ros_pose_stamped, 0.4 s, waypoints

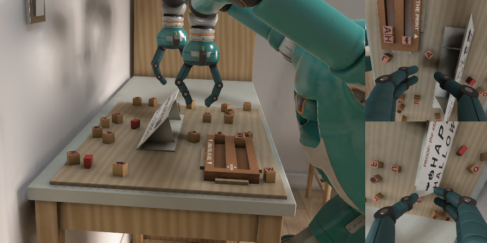R 473 -229 126, 0 0 -100, 99 13 0, 30, tips 0 -24 146, 12 23 147, -12 23 147. L 416 -37 112, 1 1 -100, 99 -11 1, 31, tips 0 24 145, 12 -23 146, -12 -23 147. Base. Camera 559 1097 382, -9 -96 -28, -100 8 3
right_pose: {position: {x: 0.4732, y: -0.2287, z: 0.1260}, orientation: {x: -0.660, y: -0.751, z: 0.000, w: 0.001}}
right_gripper: {position: 0.0301}
right_thumb: {thumb_x: 0.0000, thumb_y: -0.0241, thumb_z: 0.1456}
right_index: {index_x: 0.0115, index_y: 0.0230, index_z: 0.1465}
right_middle: {middle_x: -0.0115, middle_y: 0.0232, middle_z: 0.1468}
left_pose: {position: {x: 0.4157, y: -0.0372, z: 0.1118}, orientation: {x: -0.746, y: -0.665, z: -0.007, w: 0.001}}
left_gripper: {position: 0.0305}
left_thumb: {thumb_x: 0.0000, thumb_y: 0.0242, thumb_z: 0.1452}
left_index: {index_x: 0.0115, index_y: -0.0234, index_z: 0.1463}
left_middle: {middle_x: -0.0115, middle_y: -0.0234, middle_z: 0.1468}
base: {forward: 0.0000, left: 0.0000, turn_left: 0.000}

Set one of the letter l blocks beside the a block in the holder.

right_pose: {position: {x: 0.5321, y: -0.3434, z: 0.0892}, orientation: {x: -0.667, y: -0.745, z: 0.001, w: 0.001}}
right_gripper: {position: 0.0305}
right_thumb: {thumb_x: 0.0000, thumb_y: -0.0239, thumb_z: 0.1456}
right_index: {index_x: 0.0115, index_y: 0.0228, index_z: 0.1467}
right_middle: {middle_x: -0.0115, middle_y: 0.0233, middle_z: 0.1468}
left_pose: {position: {x: 0.3514, y: -0.1873, z: 0.0826}, orientation: {x: -0.804, y: -0.595, z: -0.007, w: -0.004}}
left_thumb: {thumb_x: 0.0000, thumb_y: 0.0237, thumb_z: 0.1455}
left_index: {index_x: 0.0115, index_y: -0.0235, index_z: 0.1462}
left_middle: {middle_x: -0.0115, middle_y: -0.0238, middle_z: 0.1470}
base: {forward: -0.0001, left: 0.0000, turn_left: 0.000}
